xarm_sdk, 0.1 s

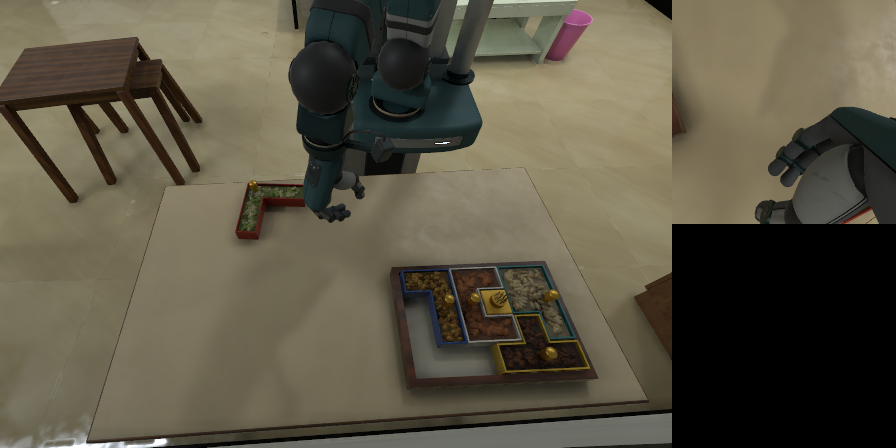R 401 -125 903, -30 52 -80, 40 -69 -60, 24, tips 15 27 124, 24 66 125, 6 67 125. Base. Camera 744 -146 1346, -56 -1 -83, 0 100 -1
arm.set_servo_cartesian([400.9, -125.0, 902.8, -143.0, 0.0, 30.3])
arm.set_gripper_position(216)
arm.move_thumb(15.1, 27.2, 124.3)
arm.move_index(23.5, 66.3, 125.1)
arm.move_middle(6.2, 66.9, 125.4)
base.move(0.0, 0.0, 0.0)

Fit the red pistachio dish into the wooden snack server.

arm.set_servo_cartesian([372.2, -181.5, 902.5, -143.0, 0.0, 7.8])
arm.set_gripper_position(214)
arm.move_thumb(15.3, 27.1, 124.4)
arm.move_index(23.5, 65.8, 125.1)
arm.move_middle(6.2, 67.1, 125.5)
